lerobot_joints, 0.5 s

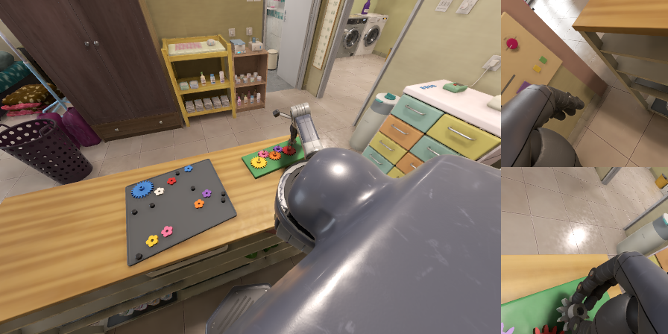R joints 82 55 -44 60 18 -70 30, 369 -742 871, 0 0 -100, 31 -95 0, 12, tips 15 33 124, 24 59 125, 6 61 125, -10 43 56, -22 42 51. L joints 106 4 -61 127 12 -92 -10, 331 410 875, 0 0 -100, -87 -50 0, 96, tips 15 12 123, 21 -106 124, 4 -106 125, -13 -107 122, -28 -104 102. Torso joints 560. Base. Head -50 48. Camera 83 -62 1420, 43 -51 -74, -76 -65 0
{"right_j1.pos": 81.6, "right_j2.pos": 55.0, "right_j3.pos": -43.9, "right_j4.pos": 59.8, "right_j5.pos": 17.9, "right_j6.pos": -70.0, "right_j7.pos": 29.5, "right_grip.pos": 13, "right_thumb_x.pos": 14.6, "right_thumb_y.pos": 32.9, "right_thumb_z.pos": 124.0, "right_index_x.pos": 23.6, "right_index_y.pos": 59.2, "right_index_z.pos": 125.2, "right_middle_x.pos": 6.0, "right_middle_y.pos": 60.9, "right_middle_z.pos": 124.5, "right_ring_x.pos": -10.1, "right_ring_y.pos": 42.9, "right_ring_z.pos": 55.8, "right_little_x.pos": -21.8, "right_little_y.pos": 41.6, "right_little_z.pos": 51.0, "left_j1.pos": 106.2, "left_j2.pos": 3.9, "left_j3.pos": -60.7, "left_j4.pos": 126.5, "left_j5.pos": 11.8, "left_j6.pos": -91.9, "left_j7.pos": -10.1, "left_grip.pos": 100, "left_thumb_x.pos": 15.1, "left_thumb_y.pos": 12.0, "left_thumb_z.pos": 123.1, "left_index_x.pos": 21.1, "left_index_y.pos": -105.7, "left_index_z.pos": 124.2, "left_middle_x.pos": 4.0, "left_middle_y.pos": -106.2, "left_middle_z.pos": 125.3, "left_ring_x.pos": -12.5, "left_ring_y.pos": -106.9, "left_ring_z.pos": 121.5, "left_little_x.pos": -28.1, "left_little_y.pos": -104.4, "left_little_z.pos": 102.2, "t1.pos": 560.5, "forward.pos": 0.0, "left.pos": 0.0, "turn_left.pos": 0.0, "pan.pos": -49.6, "tilt.pos": 47.8}

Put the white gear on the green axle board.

{"right_j1.pos": 81.3, "right_j2.pos": 54.0, "right_j3.pos": -44.0, "right_j4.pos": 58.8, "right_j5.pos": 17.3, "right_j6.pos": -68.2, "right_j7.pos": 29.6, "right_grip.pos": 0, "right_thumb_x.pos": 16.2, "right_thumb_y.pos": 43.0, "right_thumb_z.pos": 120.9, "right_index_x.pos": 22.8, "right_index_y.pos": 53.7, "right_index_z.pos": 123.4, "right_middle_x.pos": 5.7, "right_middle_y.pos": 57.7, "right_middle_z.pos": 123.0, "right_ring_x.pos": -10.6, "right_ring_y.pos": 42.4, "right_ring_z.pos": 56.0, "right_little_x.pos": -21.2, "right_little_y.pos": 40.8, "right_little_z.pos": 51.7, "left_j1.pos": 106.2, "left_j2.pos": 3.9, "left_j3.pos": -60.7, "left_j4.pos": 126.5, "left_j5.pos": 11.8, "left_j6.pos": -91.9, "left_j7.pos": -10.1, "left_grip.pos": 100, "left_thumb_x.pos": 15.0, "left_thumb_y.pos": 12.0, "left_thumb_z.pos": 123.1, "left_index_x.pos": 21.1, "left_index_y.pos": -105.7, "left_index_z.pos": 124.2, "left_middle_x.pos": 4.0, "left_middle_y.pos": -106.2, "left_middle_z.pos": 125.3, "left_ring_x.pos": -12.5, "left_ring_y.pos": -106.9, "left_ring_z.pos": 121.5, "left_little_x.pos": -28.2, "left_little_y.pos": -104.4, "left_little_z.pos": 102.2, "t1.pos": 560.5, "forward.pos": 0.0, "left.pos": 0.1, "turn_left.pos": 0.0, "pan.pos": -49.5, "tilt.pos": 47.8}
